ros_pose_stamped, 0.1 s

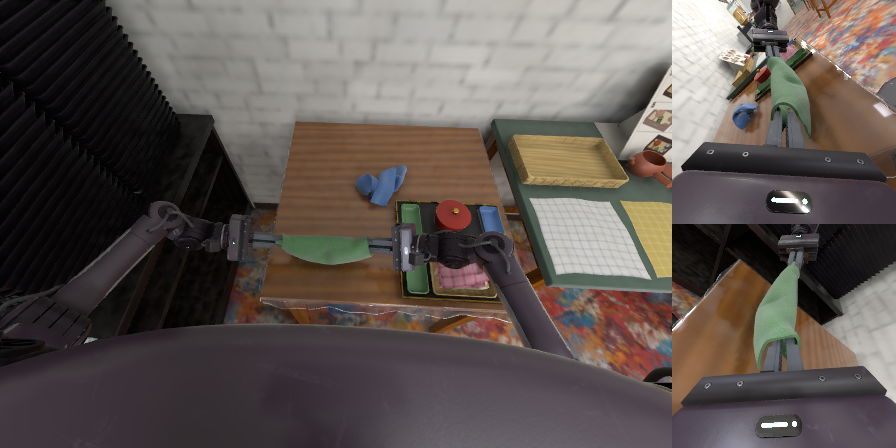R 426 -64 800, 22 88 -41, 71 15 69, 6. L 426 174 798, 9 -96 -27, -70 13 -70, 5. Base. Head 3 60. Camera 121 4 1433, 50 3 -87, 5 -100 0
right_pose: {position: {x: 0.4260, y: -0.0644, z: 0.8000}, orientation: {x: -0.386, y: -0.746, z: -0.528, w: 0.126}}
right_gripper: {position: 0.0062}
left_pose: {position: {x: 0.4260, y: 0.1744, z: 0.7977}, orientation: {x: 0.330, y: -0.725, z: 0.572, w: 0.196}}
left_gripper: {position: 0.0053}
base: {forward: 0.0000, left: 0.0000, turn_left: 0.000}
head: {pan: 0.051, tilt: 1.046}

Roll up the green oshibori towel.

right_pose: {position: {x: 0.4347, y: -0.0544, z: 0.7945}, orientation: {x: -0.388, y: -0.746, z: -0.526, w: 0.127}}
right_gripper: {position: 0.0058}
left_pose: {position: {x: 0.4354, y: 0.1844, z: 0.7920}, orientation: {x: 0.331, y: -0.725, z: 0.571, w: 0.197}}
left_gripper: {position: 0.0055}
base: {forward: 0.0000, left: -0.0001, turn_left: 0.000}
